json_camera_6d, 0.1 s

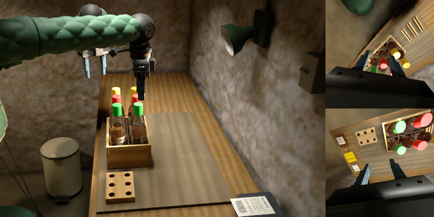R -73 -52 1061, -3 90 43, -14 -43 89, 56. L -257 -136 1234, -2 90 43, 78 -25 57, 56. Camera 756, 3 -90 -43
{"right": {"position": [-0.073, -0.052, 1.061], "rotation": [-0.990, 0.038, -0.139, -0.142, -0.433, 0.890], "gripper": 0.056}, "left": {"position": [-0.257, -0.136, 1.234], "rotation": [-0.622, -0.347, 0.702, 0.783, -0.251, 0.569], "gripper": 0.056}}

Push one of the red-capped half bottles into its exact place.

{"right": {"position": [-0.073, -0.052, 1.061], "rotation": [-0.989, 0.038, -0.140, -0.142, -0.433, 0.890], "gripper": 0.056}, "left": {"position": [-0.259, -0.136, 1.234], "rotation": [-0.622, -0.350, 0.700, 0.783, -0.250, 0.570], "gripper": 0.056}}
